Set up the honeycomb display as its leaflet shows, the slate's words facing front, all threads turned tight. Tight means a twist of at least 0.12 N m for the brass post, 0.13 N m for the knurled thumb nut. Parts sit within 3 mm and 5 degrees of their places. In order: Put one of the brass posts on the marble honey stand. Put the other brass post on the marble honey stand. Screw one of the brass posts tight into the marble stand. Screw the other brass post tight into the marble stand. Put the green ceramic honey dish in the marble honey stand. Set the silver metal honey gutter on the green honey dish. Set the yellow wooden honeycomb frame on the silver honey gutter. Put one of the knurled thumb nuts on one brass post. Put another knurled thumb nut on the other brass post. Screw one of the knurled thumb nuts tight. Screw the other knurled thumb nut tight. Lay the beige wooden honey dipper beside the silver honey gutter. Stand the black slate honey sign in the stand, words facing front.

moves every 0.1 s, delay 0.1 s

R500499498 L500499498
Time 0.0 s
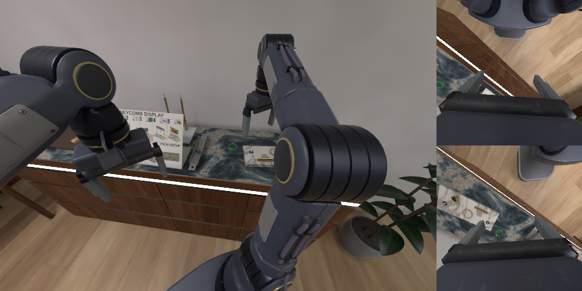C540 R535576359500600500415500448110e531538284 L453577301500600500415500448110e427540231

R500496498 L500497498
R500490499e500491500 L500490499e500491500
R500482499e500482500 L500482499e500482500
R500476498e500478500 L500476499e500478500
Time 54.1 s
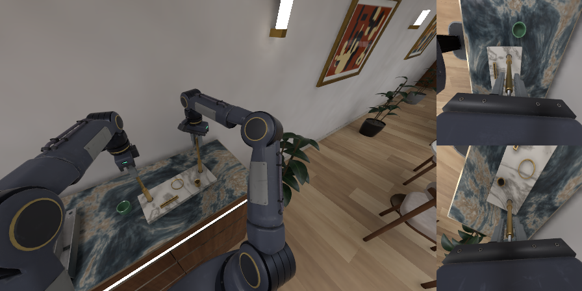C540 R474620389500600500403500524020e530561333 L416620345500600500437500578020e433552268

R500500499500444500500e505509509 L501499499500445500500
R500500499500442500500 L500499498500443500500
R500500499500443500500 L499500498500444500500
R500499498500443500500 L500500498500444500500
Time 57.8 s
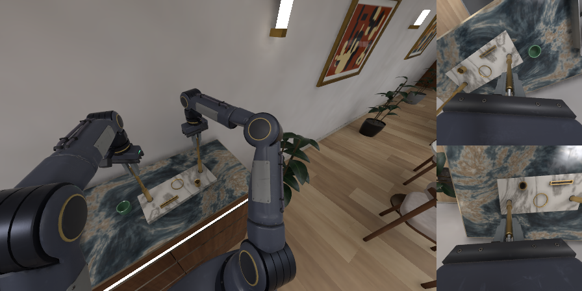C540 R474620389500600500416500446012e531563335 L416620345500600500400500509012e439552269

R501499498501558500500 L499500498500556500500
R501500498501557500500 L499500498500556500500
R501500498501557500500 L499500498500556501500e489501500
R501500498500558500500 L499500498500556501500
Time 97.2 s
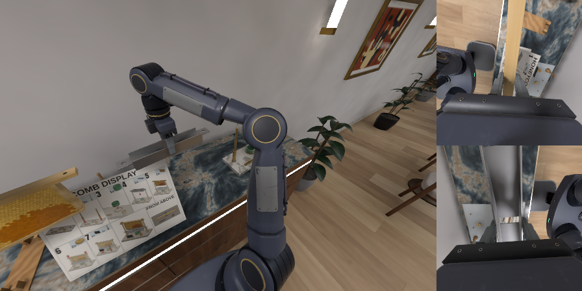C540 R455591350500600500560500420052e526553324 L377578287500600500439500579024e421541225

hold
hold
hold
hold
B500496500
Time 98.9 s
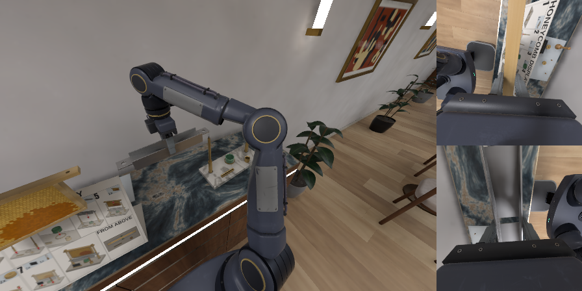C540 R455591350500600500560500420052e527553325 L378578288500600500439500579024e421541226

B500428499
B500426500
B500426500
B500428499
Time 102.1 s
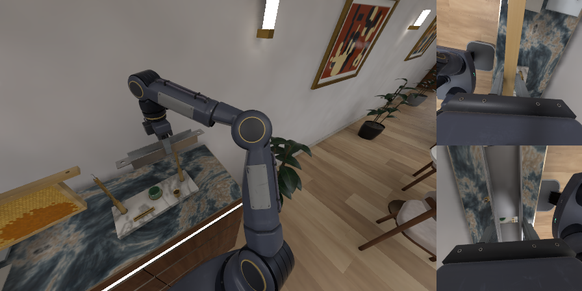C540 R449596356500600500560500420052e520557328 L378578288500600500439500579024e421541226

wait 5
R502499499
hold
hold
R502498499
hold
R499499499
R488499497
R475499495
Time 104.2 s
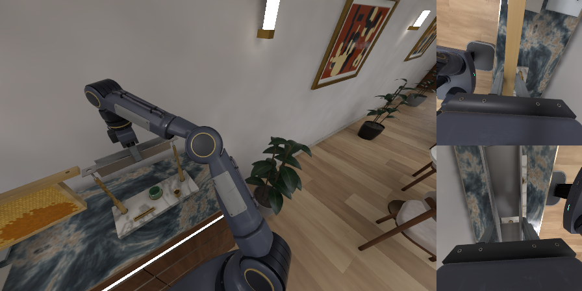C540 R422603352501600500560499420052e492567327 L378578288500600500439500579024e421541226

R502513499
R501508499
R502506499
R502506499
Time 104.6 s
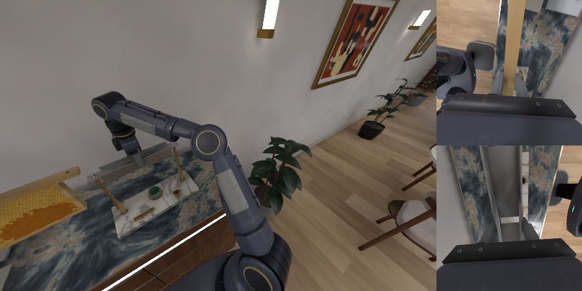C540 R421610352500600500560500420052e495568329 L378578288500600500439500579024e421541226

R502503500
hold
hold
hold
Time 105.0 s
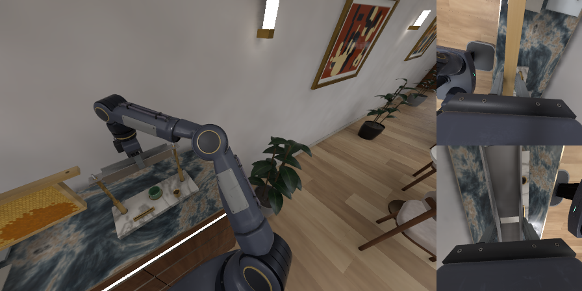C540 R421612352500600500560500420052e495568330 L378578288500600500439500579024e421541226

R502510499e503505506
R502524499
R502534500
R502538499
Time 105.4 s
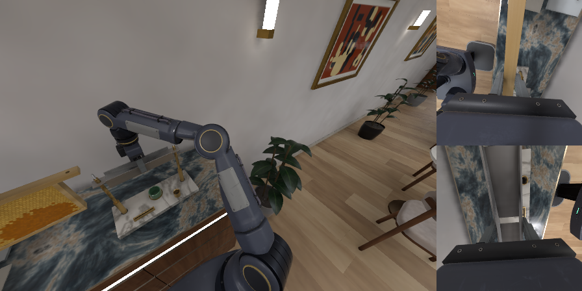C540 R421619352500600500560500420052e496569332 L378578288500600500439500579024e421541226

R502539499
R502540499
R501541499
R501537499
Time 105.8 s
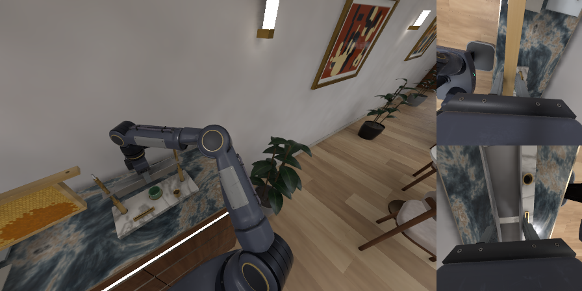C540 R421637352500600500561500420052e498572336 L378578288500600500439500579024e421541226

R502527499
R502519499
R502514500e499508506
R501511499
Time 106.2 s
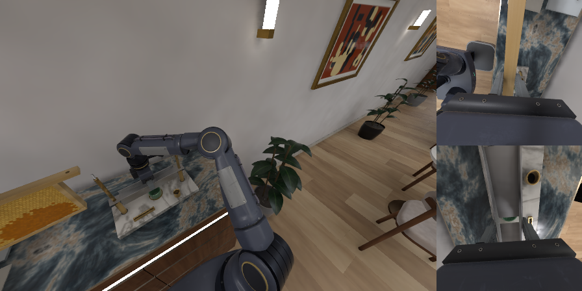C540 R421648352500600500561500420052e498576338 L378578288500600500439500579024e421541226

R501505499
hold
R502499500
hold
R502500500500500500514
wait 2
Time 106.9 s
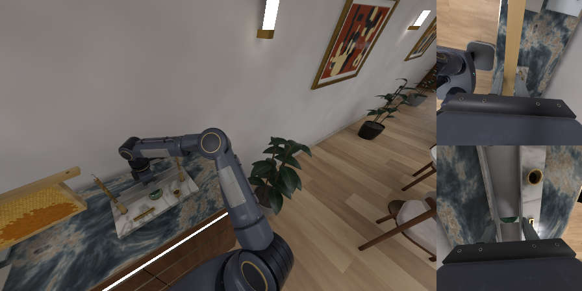C540 R421651352500600500561500420052e497578339 L378578288500600500439500579024e421541226

hold
hold
R501499499
R501496499
R501485499
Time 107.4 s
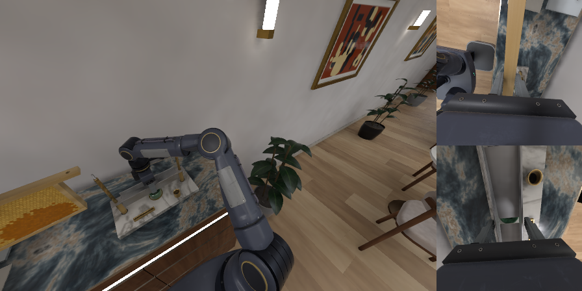C540 R421651352500600500561500420066e497578339 L378578288500600500439500579024e421541226

R502472499500502501500
R509461499500508501500
R519456500500516500500 L503498501
R534456502500526500500 L509502509
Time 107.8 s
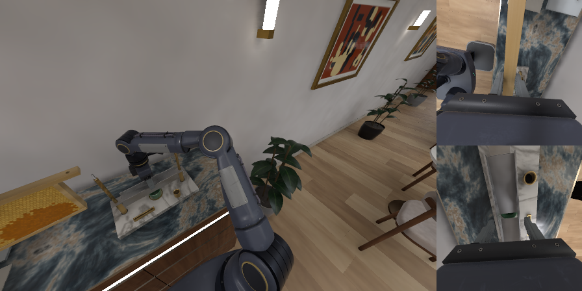C540 R422644352500600500558500419066e500573337 L378578288500600500439500579024e421541226

R547460503500534500500 L517508519
R555466506500538500500 L526514531
R559469507499538500500e547475484 L531519541
R560473507499536499500e546479482 L534522546
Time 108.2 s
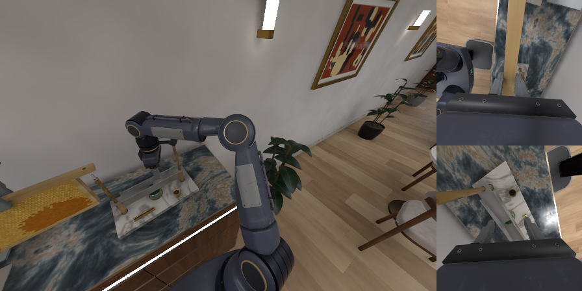C540 R440624354499600501514501401066e516560331 L383583296500600500439500579024e422541229

R560475507499534499500 L535523546
R562476508500534499500 L535523545
R561478508500532500500 L533521542
R561479508500531500500 L527516535
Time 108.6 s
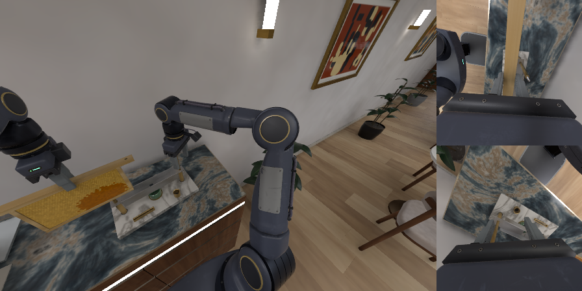C540 R465613357500600500463500407066e535551321 L397593315500600500439500579024e425542242

R561479508499530499500 L520512526
R558479506499527499500 L512506516
R553480506500524500500 L507502509
R541484504500518499500 L503499503
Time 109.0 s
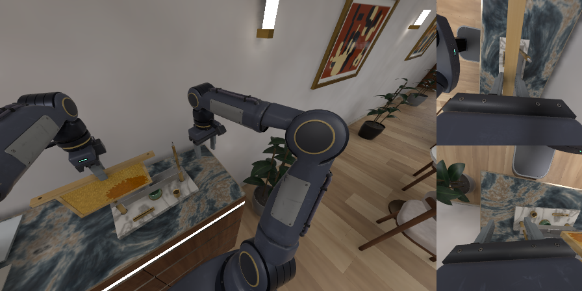C540 R490605360499600500427499431066e548546307 L406600328500600500439500579024e428545252

R528488502500512499500 L501498501
R515493501500507499500 L500498500
hold
hold
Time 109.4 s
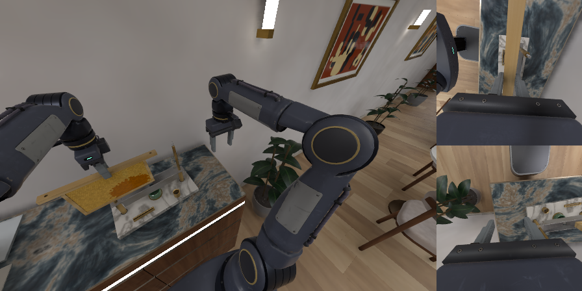C540 R503600362500600500415499448066e551544300 L407601329500600500439500579024e428545254

hold
L501497498
hold
hold
hold
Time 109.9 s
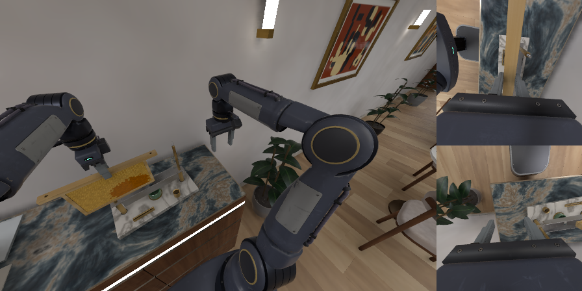C540 R503600362500600500415500448066e552544300 L407601329500600500439500579024e428545253

hold
hold
R499499498 L500498498
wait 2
L500497498
hold
L501497500
L510497507
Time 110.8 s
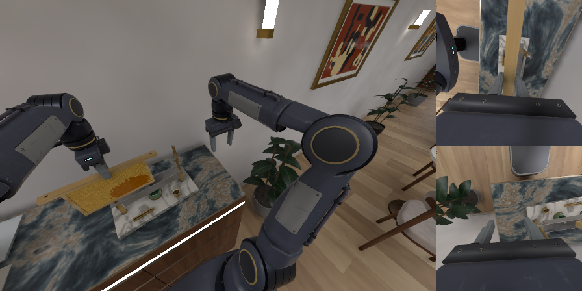C540 R503600362500600500415500448066e551544301 L407601329500600500439500579024e428545253

L520497515
L529496522e515507521
L532496526
L530497527
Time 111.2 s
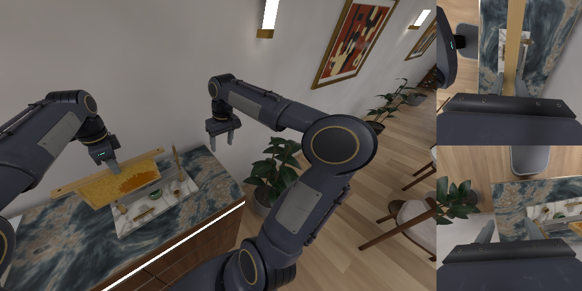C540 R503600362500600500415500448066e552544301 L414601335500600500439500579024e431547259

L523498528
L506498526
L493498523
L489501513
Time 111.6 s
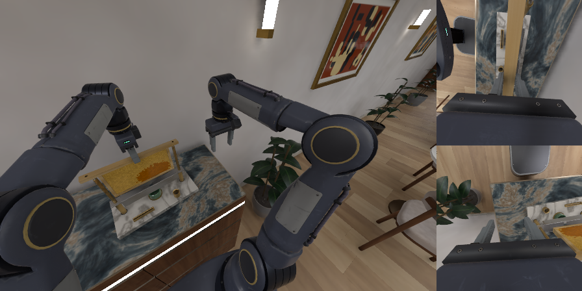C540 R503600362500600500415500448066e551544300 L423601348500600500439500580024e435553271

L494503505
L498504500
L499504498
L499502498
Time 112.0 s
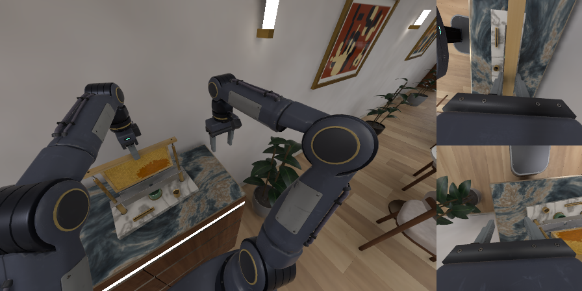C540 R503600362500600500415500448066e551544300 L421603352500600500439500579024e434557275

hold
hold
L500502498
L500507498
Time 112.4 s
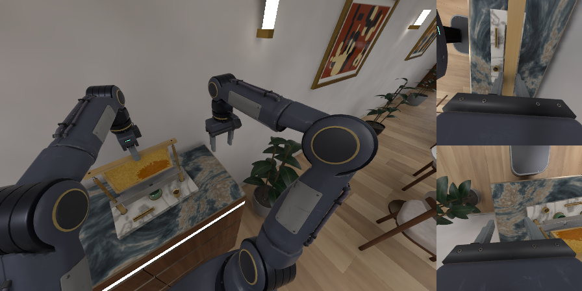C540 R503600362500600500415500448066e551544300 L420604352500600500439500579024e434557275

L500509498
L500508498
hold
L500499498
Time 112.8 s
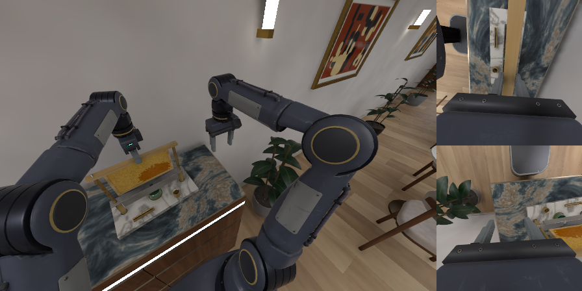C540 R503600362500600500415500448066e551544300 L420608352500600500439500579024e434556275

hold
hold
L500501498500500500518
hold
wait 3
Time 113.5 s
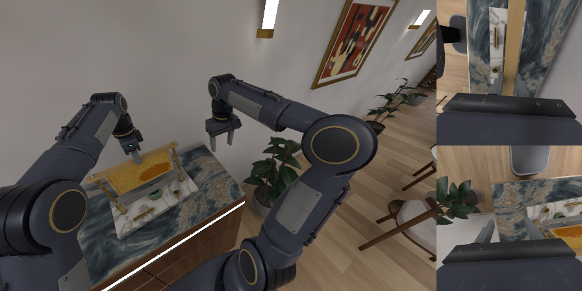C540 R503600362500600500415500448066e551544301 L420609352500600500439500579031e434556275

hold
L500493498
L500482497
L498475487
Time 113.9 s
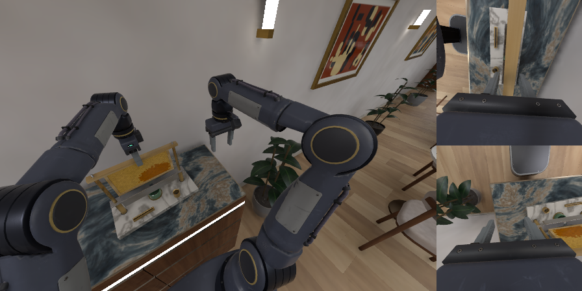C540 R503600362500600500415500448066e551544301 L420608352500600500439500579042e434556275

L496475470
L492484454
L489498446
L486512444
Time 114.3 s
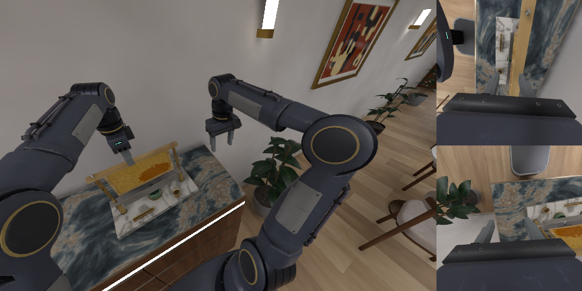C540 R503600362500600500415500448066e551544300 L419599341500600500439500579042e433549264

L484521446
L484525450e492489456
L485526454
L488524462
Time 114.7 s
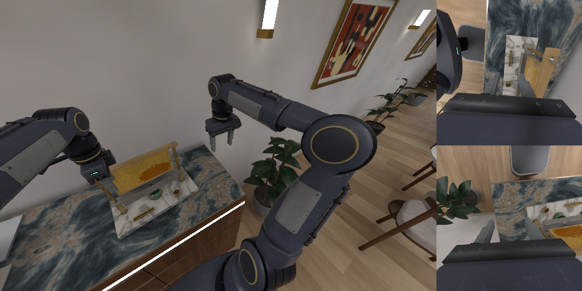C540 R503600362500600500415500448066e551544301 L412607319500600500439500579042e429541243

L491518471
L494511483
L498504493
hold
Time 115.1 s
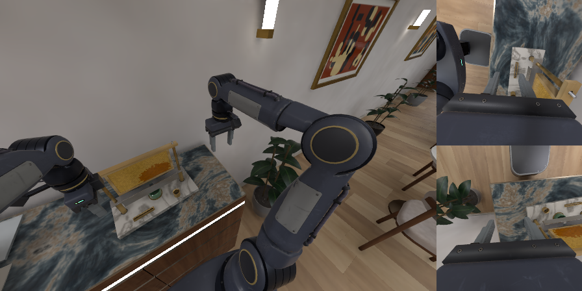C540 R503599362500600500415500448066e551544301 L408615308500600500439500579042e426540232

hold
hold
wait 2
B498502498
B496507494
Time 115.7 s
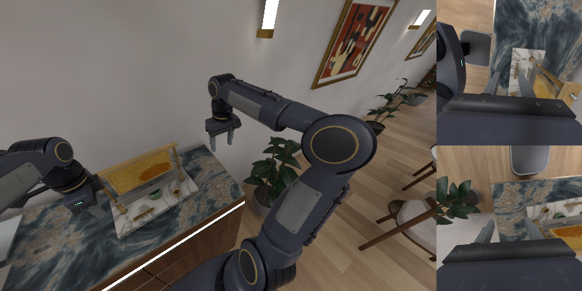C540 R503599362500600500415500448066e551544301 L408615307500600500439500579042e425540232

B493513489
B490517485
B486522481
B483528477
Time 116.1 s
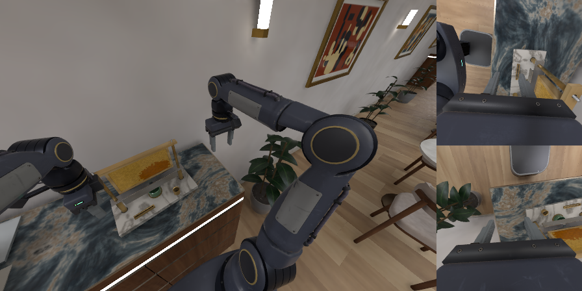C540 R503599362500600499415500448066e551544300 L408615307500600500439500579042e425540232

B481533472
B479537469
L499500498 B477540466
B474546461
